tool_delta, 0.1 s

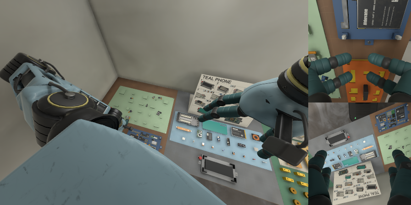R 181 230 79, 0 100 0, -80 0 60, 112, tips 19 -66 131, 19 66 131, -19 66 131, -19 -66 131. L -213 673 216, -7 100 3, -29 0 -96, 23, tips 19 20 109, 19 -20 109, -19 -20 109, -19 19 109. Base. Camera 717, 0 84 54, 100 0 0

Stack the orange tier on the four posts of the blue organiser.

R500500500500500500500 L413511500500504500500t500500500i500501500m500500500r500500500 B500500500
